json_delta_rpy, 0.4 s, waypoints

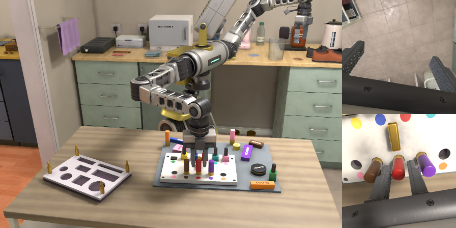R 390 -553 71, 0 0 -100, 80 61 0, 28. L 381 398 326, 0 0 -100, 0 100 0, 110. Base. Camera 964 -1427 738, -57 71 -42, 79 61 -2

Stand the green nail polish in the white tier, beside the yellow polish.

{"right": {"position": {"x": 0.0, "y": 0.0, "z": 3.9}, "rotation": {"roll": 0.0, "pitch": 0.1, "yaw": 0.0}, "grip": 0.30}, "left": {"position": {"x": 0.0, "y": -0.1, "z": 0.1}}}
